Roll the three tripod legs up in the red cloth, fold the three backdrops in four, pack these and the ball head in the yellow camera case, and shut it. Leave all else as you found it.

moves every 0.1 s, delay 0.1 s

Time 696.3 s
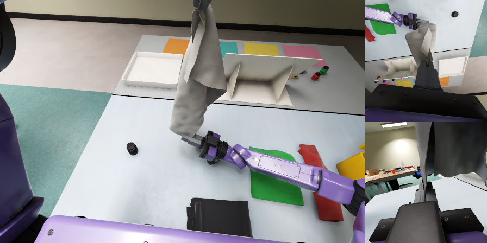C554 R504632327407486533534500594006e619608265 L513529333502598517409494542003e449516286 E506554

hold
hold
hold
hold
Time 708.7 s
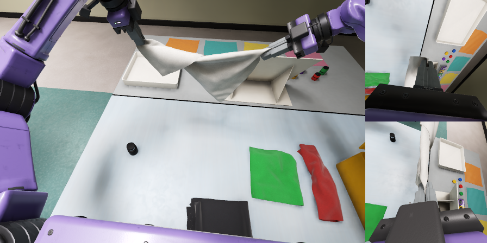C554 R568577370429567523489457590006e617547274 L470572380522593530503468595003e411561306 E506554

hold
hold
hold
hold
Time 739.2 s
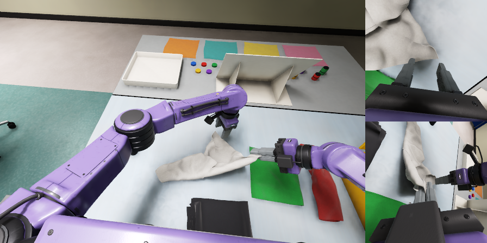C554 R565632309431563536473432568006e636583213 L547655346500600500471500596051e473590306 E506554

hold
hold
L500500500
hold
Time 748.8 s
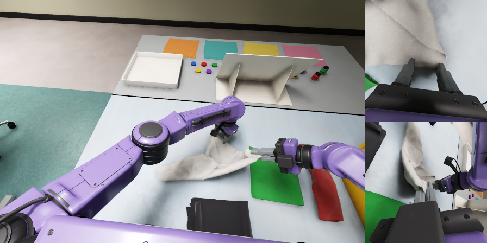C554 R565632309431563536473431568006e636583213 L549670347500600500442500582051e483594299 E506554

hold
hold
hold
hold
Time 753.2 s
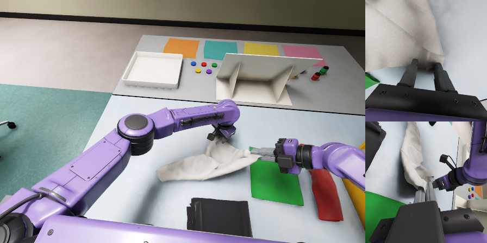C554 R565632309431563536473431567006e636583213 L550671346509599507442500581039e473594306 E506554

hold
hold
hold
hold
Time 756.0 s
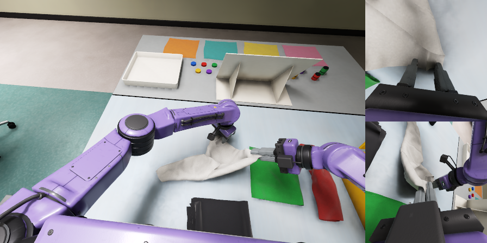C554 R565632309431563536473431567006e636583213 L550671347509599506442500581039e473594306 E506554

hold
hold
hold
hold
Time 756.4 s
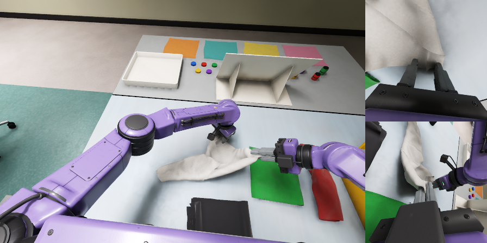C554 R565632309431563536473431568006e636583213 L550671347509599506442500581039e473594306 E506554

hold
hold
L500504500
hold
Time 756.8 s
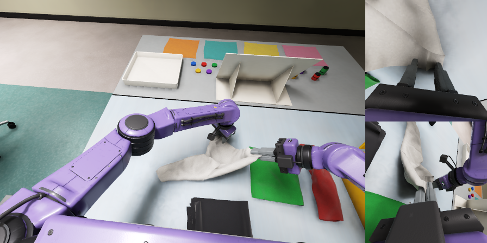C554 R565632309431563537473431567006e636583213 L550671347509599506442500581039e473594306 E506554

L500503500
hold
hold
hold
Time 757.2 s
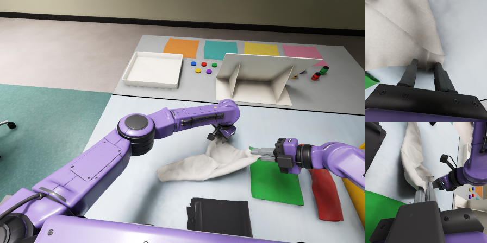C554 R565632309431563536473432568006e636583213 L550671346509599507442500581039e473594305 E506554

hold
hold
hold
hold
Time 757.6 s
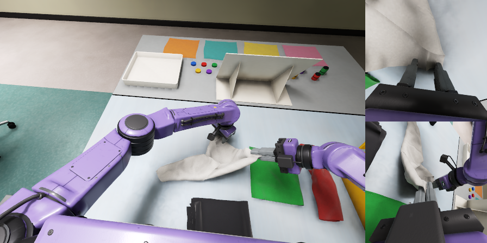C554 R565632309431563536473431568006e636583213 L550671347509599507442500581039e473594305 E506554

L500503501500500500494
hold
hold
hold
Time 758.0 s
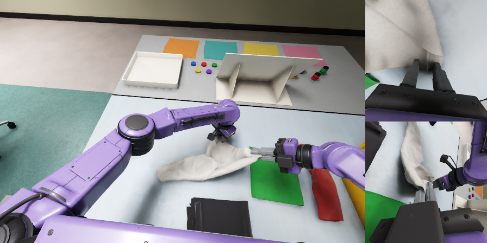C554 R565632309431563536473431568006e636583213 L550671347508599507442500581033e474594305 E506554

L499504500500500500495
hold
L499503500
hold
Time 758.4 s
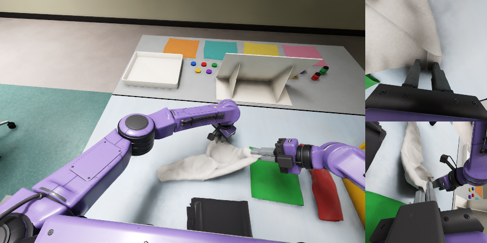C554 R565632309431563536473431568006e636583213 L550671347508599507442500581028e473594305 E506554

hold
hold
hold
hold
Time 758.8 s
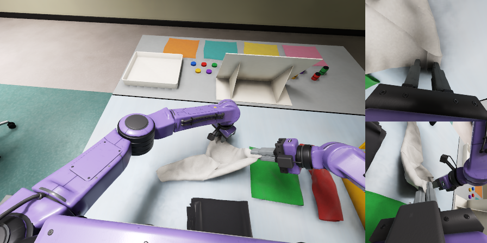C554 R565632309431563536473431568006e636583213 L550671347508599507442500581028e473594305 E506554

hold
hold
hold
hold
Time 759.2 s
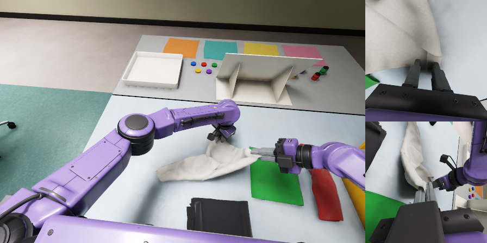C554 R565632309431563536473431568006e636583213 L550671347508599507442500581028e473594305 E506554

hold
hold
hold
hold
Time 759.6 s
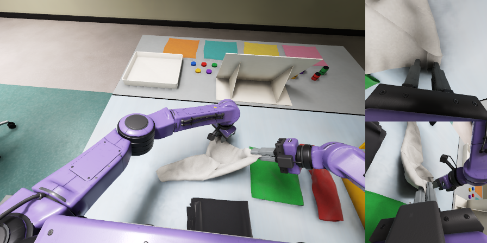C554 R565632309431563536473431568006e636583213 L550671347508599507442500581028e473594305 E506554

hold
hold
L499504500
hold
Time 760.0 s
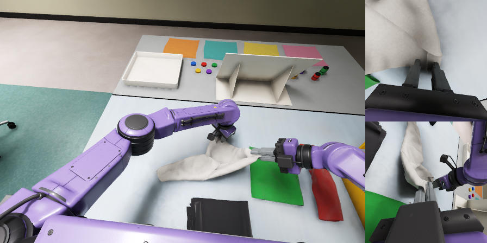C554 R565632309431563536473431568006e636583213 L550671347509599507442500581028e473594305 E506554

L499503500
hold
hold
hold
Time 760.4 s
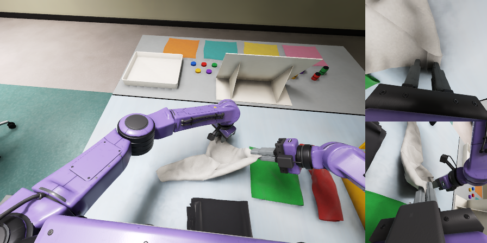C554 R565632309431563536473431567006e636583213 L550671346509599507442500581028e473594305 E506554

hold
hold
hold
L499504500
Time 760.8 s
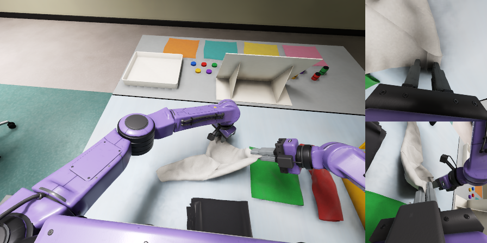C554 R565632309431563536473431568006e636583213 L550671346509599507442500581028e473594305 E506554

hold
L499503500
hold
hold
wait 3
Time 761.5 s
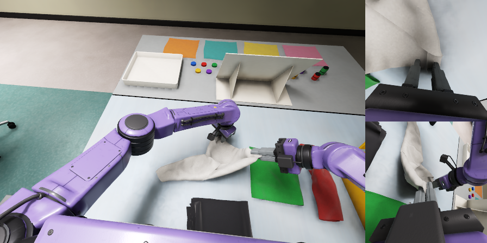C554 R565632309431563536473431568006e636583213 L550671347508599507442500581028e473594306 E506554

hold
L499504500
hold
L499503500
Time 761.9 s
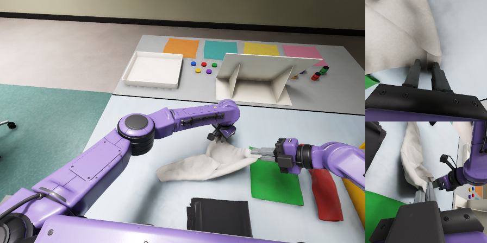C554 R565632309431563536473431568006e636583213 L550671347509599507442500581028e473594306 E506554

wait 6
L499504500
hold
L499503500
hold
hold
L499504500500499500494
hold
L499503500
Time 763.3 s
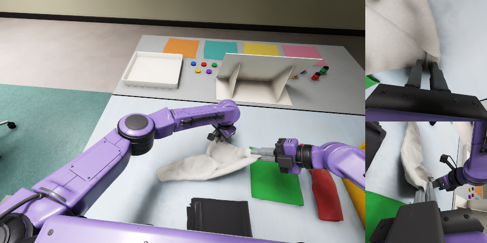C554 R565632309431563536473431568006e636583213 L550671347508599507442499581022e473594306 E506554

L500503501499500500500
L500503501499500500495
hold
L499503500500500499497
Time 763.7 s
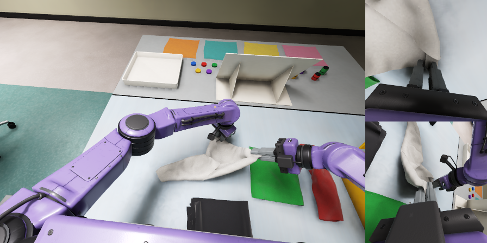C554 R565632309431563536473431568006e636583213 L550671347508599506441500581018e474594305 E506554

hold
L500503500500500500496
L500504500500500500500
L500503500
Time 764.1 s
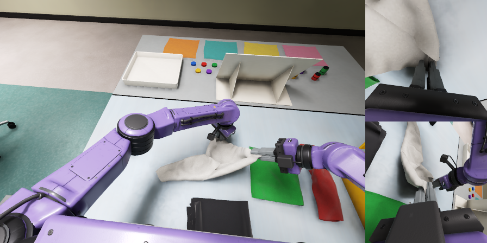C554 R565632309431563536473431568006e636583213 L550671347509599506441500581012e473594306 E506554

hold
L500503500500500500497
L500503500500500500497
L499503500500500500497
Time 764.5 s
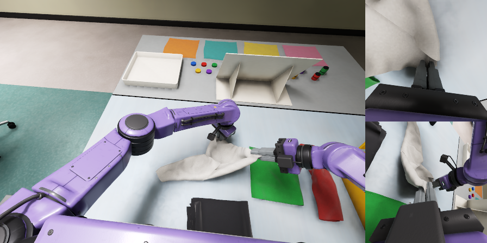C554 R565632309431563536473431568006e636583213 L550671347509599506442500581008e473594306 E506554

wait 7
L499504500
hold
L499503500
hold
hold
hold
hold
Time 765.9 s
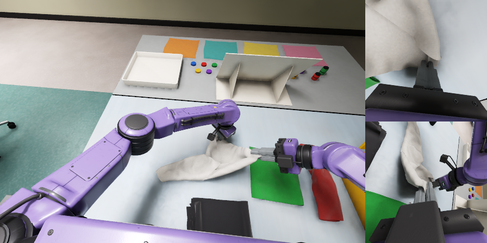C554 R565632309431563536473431568006e636583213 L550671347509599507442500581003e473594306 E506554

hold
hold
hold
L499504501
hold
L499503500
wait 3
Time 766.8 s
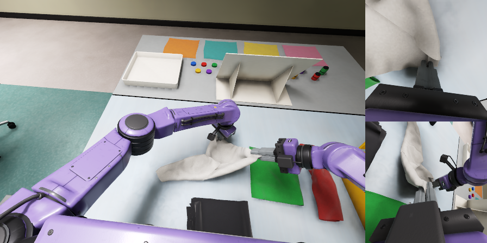C554 R565632309431563536473431568006e636583213 L550671346509599507442500581003e473594305 E506554

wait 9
L499504500
hold
L499503500
hold
hold
hold
hold
hold
hold
L499504501
hold
L499503500
hold
hold
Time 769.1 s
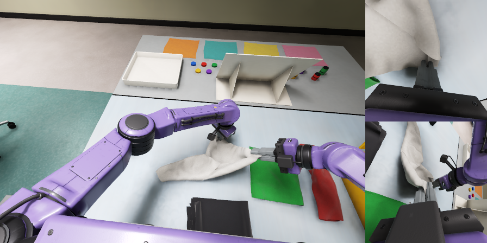C554 R565632309431563536473431567006e636583213 L550671347509599507442500581003e474594306 E506554

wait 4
L499504501
hold
L499503500
hold
hold
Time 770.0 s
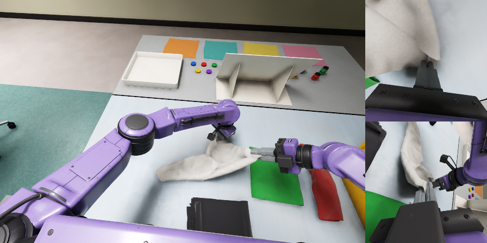C554 R565632309431563536473431567006e636583213 L550671347509599507442500581003e474594306 E506554

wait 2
L499501500
R500500501 L498498500
R500499502 L496491499
R500497502501499500500 L494484499
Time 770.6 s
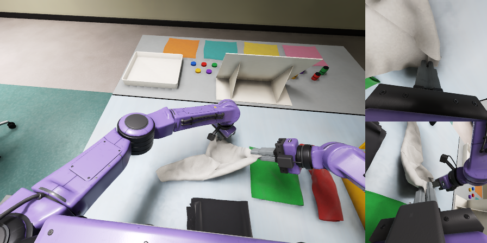C554 R565632309431563536473431568006e636583213 L550671346509599507442500581003e473593306 E506554

R499496502 L491476498499499500500
R499495503502498499500 L488472498499497500500
R498494504503498499500 L485470497499494499500
R498492505503498499500 L481469498500491500500e472482512
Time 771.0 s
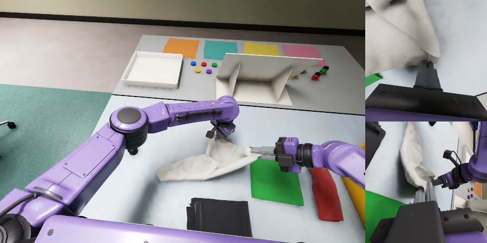C554 R565631310431563536472431567006e636583214 L547665346509599506441500581003e468589309 E506554

R498491506504498500500 L477469499500490500500e469483511
R498490507504497500500 L474468499500489500500
R498490508504497500500 L472468500500489500500
R497490509503497499500 L470468500500488500500
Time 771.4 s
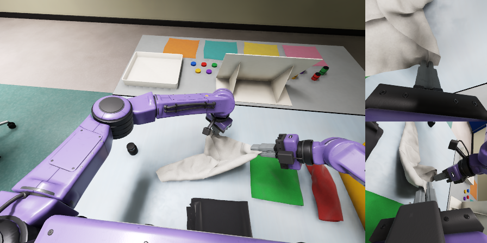C554 R564628311430562537470428563006e636583215 L541655345508599508433500574003e459584313 E506554

R497489509503498499500 L469468500500488500500
R497488510504498499500 L469468501500488500500e468478504
R497487511504498500500 L470468501500489499500e468482502
R496486512504497500500 L471468502500489499500
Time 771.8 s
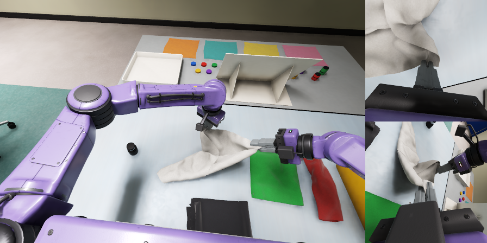C554 R563625314430561537467426559006e637581218 L531644345508599509424500565003e448576315 E506554

R496484514504497500500 L472467503500489499500
R495483516504497500500 L472467505501489500500
R495482518504498500500 L472467505502489500500
R495481520504498500500 L473468506502489499500e474481495
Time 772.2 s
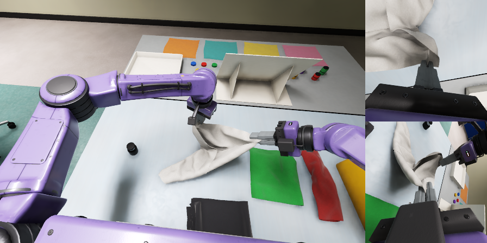C554 R562620319429559537466424555006e638579223 L522634346508599511416501555003e438569315 E506554

R494479523504498500500 L473468506502489499500e474483494
R494478525504497500500 L473468507502489499500e475483493
R493477526504497500500 L473467507502489499500e477481492
R493476526504497500500 L474467507502489499500e480482492
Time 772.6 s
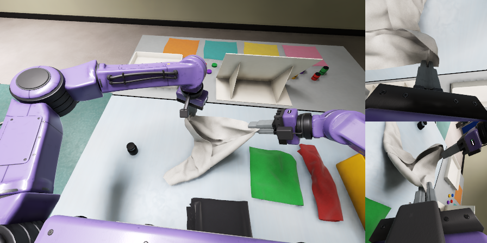C554 R560613326428558538464422551006e638574231 L513623348508599515410500544003e429563313 E506554

R493475527504498500500 L476467507502489499500e482483492
R494475527504498500500 L478467508502489499500e483483491
R494475528504498500500 L479468509502490500500e487484492
R495475528504498500500 L480469511503491500500
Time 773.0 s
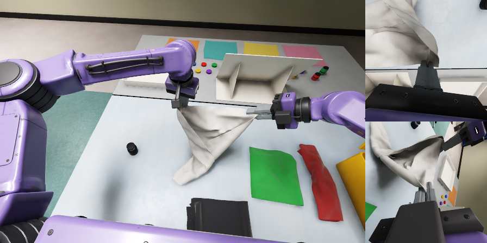C554 R558606334427556538462420546006e637568240 L505613351507598518406501533003e423557310 E506554

R495475528504499500500 L482468513503493500500
R495474528503499500500 L483468516504494499500
R495473529503499500500 L484468520504494499500
R495472530503499500500 L485468523504494499500e498490496
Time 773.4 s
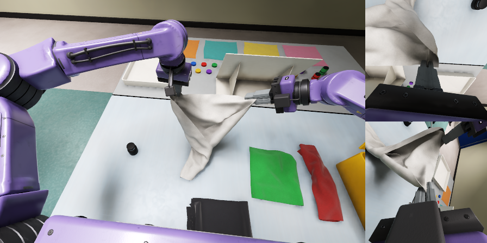C554 R556598344426555539461418542006e635562248 L499602354506597522403500524003e419552307 E506554

R495472531503499501500 L487468526504494500500e501492497
R496472532503499501500 L488468528504495500500
R496471532503499501500 L489468529505495500500
R497471532503499500500 L490468530505495499500
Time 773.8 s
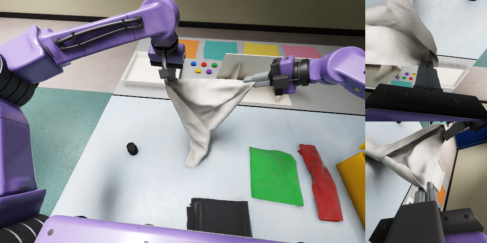C554 R555589354425554539461417540006e632558256 L494592363505596527402500518003e419549306 E506554

R497471532503499500500 L490469529505495499500
R497471532503499500500 L491470529504495499500
R497472532503499501500 L493470529505496500500e514494502
R498473532503499501500 L495470529505497500500e516496503
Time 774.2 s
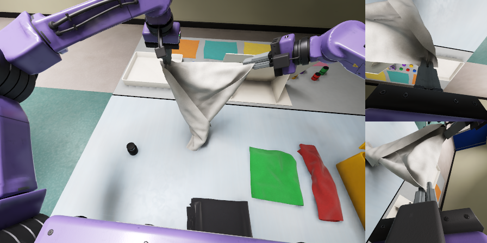C554 R554579364425552540460416536006e626553264 L491582372504595532401500513003e422546306 E506554

R499473532 L496471529505499500500
R500474531502499500500 L496472529505499499500
R500474531502500500500 L497472530505500499500
R500474531502500500500 L497472530505500499500
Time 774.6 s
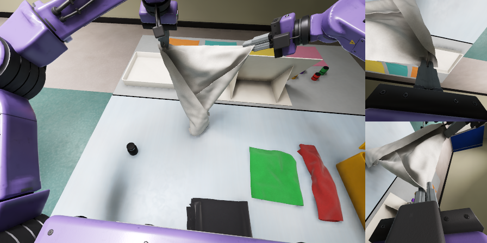C554 R553571374424551540461415534006e620551273 L489572382504593536401500510003e428544307 E506554

R500475530502500500500 L498474529505500500500
R500479527502500500500 L499477526505500500500
R500484520 L500483520
R500488514 L500488513503500500500
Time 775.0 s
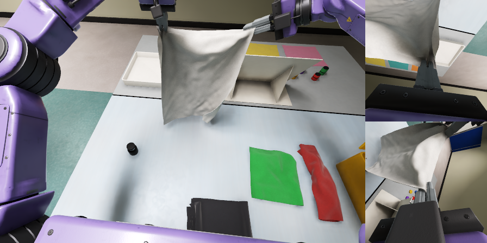C554 R554563384424550540460414532006e611549281 L489564391504591541401500510003e436542307 E506554

R500493507501500500500 L500493507
R500497503
hold
hold
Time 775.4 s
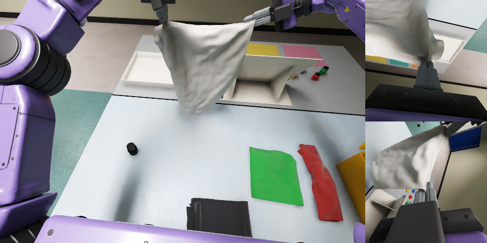C554 R554560388423550541460414531006e607548284 L489561395505590543401500510003e441542308 E506554

hold
hold
hold
hold
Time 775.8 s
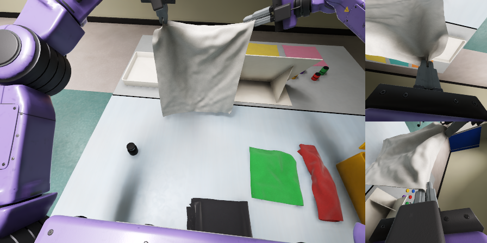C554 R554560388423550541460414531006e607549284 L489561395505590543401500510003e440542307 E506554

hold
hold
hold
hold
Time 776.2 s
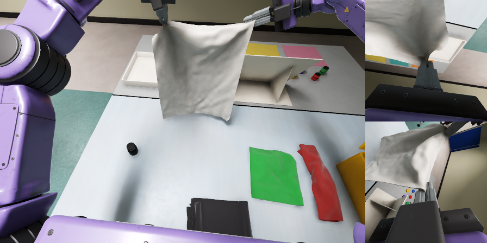C554 R554560388423550541460414531006e607549284 L489561395505590543401500510003e440542308 E506554

hold
hold
hold
hold
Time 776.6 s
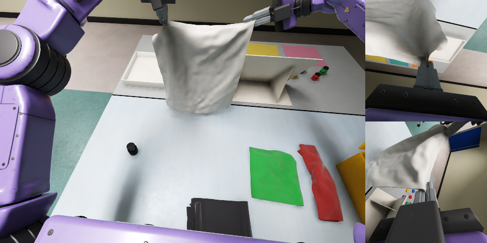C554 R554560388423550541460414531006e607549284 L489561395505590543401500510003e440542308 E506554

hold
hold
hold
hold
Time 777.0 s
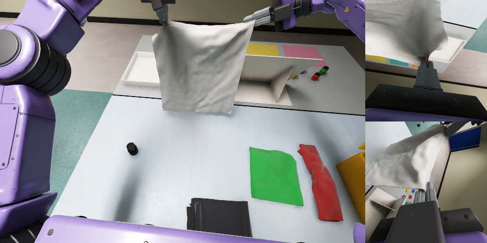C554 R554560388423550541460414531006e607549284 L489561395505590543401500510003e440542308 E506554

hold
hold
hold
hold
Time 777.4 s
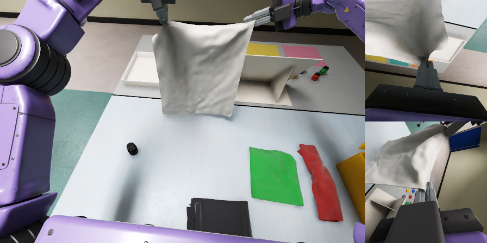C554 R554560388423550541460414531006e607549284 L489561395505590543401500510003e440542308 E506554

hold
hold
hold
hold
